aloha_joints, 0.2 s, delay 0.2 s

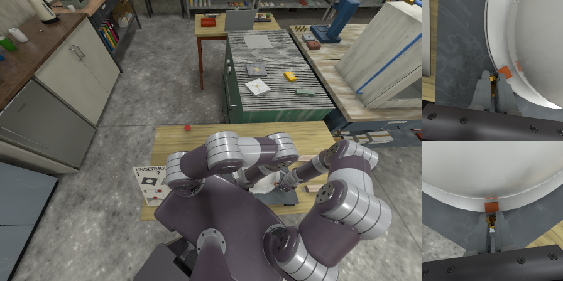R joints 2 51 39 89 41 1 49, 380 -195 78, -1 1 -100, 100 -2 -1, 13. L joints -48 51 38 102 2 -11 -92, 240 -7 79, 0 0 -100, 67 -75 0, 13. Torso joints 922. Base. Head 34 60. Camera -3 40 943, 41 28 -87, 56 -83 0
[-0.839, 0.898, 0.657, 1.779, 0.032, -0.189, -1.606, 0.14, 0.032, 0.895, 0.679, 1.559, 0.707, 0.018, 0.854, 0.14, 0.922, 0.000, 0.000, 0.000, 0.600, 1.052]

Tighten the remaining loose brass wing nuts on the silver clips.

[-0.842, 0.937, 0.613, 1.798, -0.005, -0.207, -2.494, 0.00, 0.038, 0.886, 0.706, 1.540, 1.177, 0.004, 1.316, 0.00, 0.925, 0.000, 0.000, 0.000, 0.598, 1.052]
